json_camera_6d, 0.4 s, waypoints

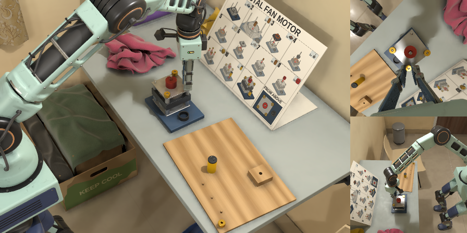R 37 -107 1433, 0 68 73, -11 -73 68, 17. Base. Camera 1092, 0 -69 -73
{"arm": {"position": [0.037, -0.107, 1.433], "rotation": [-0.993, 0.081, -0.082, -0.115, -0.726, 0.678], "gripper": 0.017}, "base": [0.000, 0.000, 0.000]}

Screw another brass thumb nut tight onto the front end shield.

{"arm": {"position": [0.037, -0.107, 1.433], "rotation": [-0.663, -0.546, 0.512, 0.749, -0.480, 0.457], "gripper": 0.000}, "base": [0.000, 0.000, 0.000]}
